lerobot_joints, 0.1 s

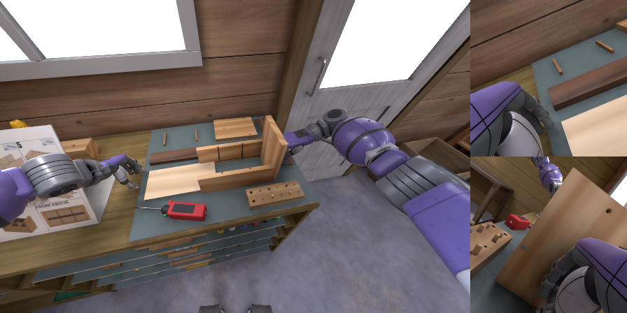R joints 82 32 -55 44 121 -90 -101, 539 -162 52, -8 41 -91, -17 89 42, 6, tips 15 36 125, 24 57 125, 7 57 125, -10 40 66. L joints 57 84 -58 120 38 -43 77, 453 331 54, 6 -21 -98, -96 -27 0, 49, tips 15 -15 124, 21 -79 125, 4 -80 125, -12 -80 122. Torso joints 440. Base. Head 0 49. Camera 161 0 501, 66 0 -75, 0 -100 0
{"right_j1.pos": 81.9, "right_j2.pos": 31.9, "right_j3.pos": -55.2, "right_j4.pos": 43.8, "right_j5.pos": 121.5, "right_j6.pos": -89.5, "right_j7.pos": -100.7, "right_grip.pos": 6, "right_thumb_x.pos": 14.8, "right_thumb_y.pos": 35.8, "right_thumb_z.pos": 124.7, "right_index_x.pos": 23.8, "right_index_y.pos": 57.3, "right_index_z.pos": 125.1, "right_middle_x.pos": 6.6, "right_middle_y.pos": 56.6, "right_middle_z.pos": 125.1, "right_ring_x.pos": -10.3, "right_ring_y.pos": 40.1, "right_ring_z.pos": 66.0, "left_j1.pos": 57.1, "left_j2.pos": 83.8, "left_j3.pos": -57.9, "left_j4.pos": 120.0, "left_j5.pos": 38.5, "left_j6.pos": -43.2, "left_j7.pos": 76.7, "left_grip.pos": 52, "left_thumb_x.pos": 15.1, "left_thumb_y.pos": -14.9, "left_thumb_z.pos": 124.4, "left_index_x.pos": 21.0, "left_index_y.pos": -79.1, "left_index_z.pos": 125.2, "left_middle_x.pos": 4.1, "left_middle_y.pos": -79.7, "left_middle_z.pos": 125.0, "left_ring_x.pos": -12.4, "left_ring_y.pos": -80.1, "left_ring_z.pos": 121.7, "t1.pos": 440.5, "forward.pos": 0.0, "left.pos": 0.0, "turn_left.pos": 0.0, "pan.pos": 0.0, "tilt.pos": 49.0}

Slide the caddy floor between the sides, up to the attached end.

{"right_j1.pos": 81.8, "right_j2.pos": 31.9, "right_j3.pos": -55.3, "right_j4.pos": 44.1, "right_j5.pos": 121.4, "right_j6.pos": -89.4, "right_j7.pos": -100.6, "right_grip.pos": 7, "right_thumb_x.pos": 14.8, "right_thumb_y.pos": 35.9, "right_thumb_z.pos": 124.7, "right_index_x.pos": 24.0, "right_index_y.pos": 57.5, "right_index_z.pos": 125.0, "right_middle_x.pos": 6.8, "right_middle_y.pos": 57.9, "right_middle_z.pos": 125.3, "right_ring_x.pos": -10.1, "right_ring_y.pos": 40.1, "right_ring_z.pos": 66.2, "left_j1.pos": 56.7, "left_j2.pos": 83.5, "left_j3.pos": -58.0, "left_j4.pos": 119.6, "left_j5.pos": 37.8, "left_j6.pos": -42.9, "left_j7.pos": 77.1, "left_grip.pos": 52, "left_thumb_x.pos": 15.3, "left_thumb_y.pos": -14.6, "left_thumb_z.pos": 124.4, "left_index_x.pos": 20.9, "left_index_y.pos": -79.6, "left_index_z.pos": 125.3, "left_middle_x.pos": 4.1, "left_middle_y.pos": -80.0, "left_middle_z.pos": 125.1, "left_ring_x.pos": -12.5, "left_ring_y.pos": -79.7, "left_ring_z.pos": 121.7, "t1.pos": 440.5, "forward.pos": 0.0, "left.pos": -0.1, "turn_left.pos": 0.0, "pan.pos": -0.1, "tilt.pos": 48.8}
